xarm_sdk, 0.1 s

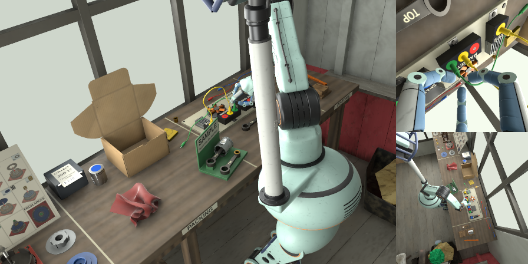R 431 -221 90, 57 30 -76, 64 42 64, 26, tips 0 -21 132, 18 10 133, -18 10 133. Base. Camera -510 840 947, 62 -53 -58, -70 -70 -11
arm.set_servo_cartesian([431.0, -220.5, 90.0, 140.0, 2.7, 121.1])
arm.set_gripper_position(155)
arm.move_thumb(0.0, -21.0, 132.4)
arm.move_index(18.1, 10.5, 132.8)
arm.move_middle(-18.3, 10.2, 132.7)
base.move(0.0, 0.0, 0.0)

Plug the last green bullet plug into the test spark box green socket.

arm.set_servo_cartesian([424.7, -221.9, 126.2, 139.4, 8.8, 126.5])
arm.set_gripper_position(156)
arm.move_thumb(0.0, -20.6, 132.6)
arm.move_index(18.1, 10.6, 132.6)
arm.move_middle(-18.4, 10.7, 132.4)
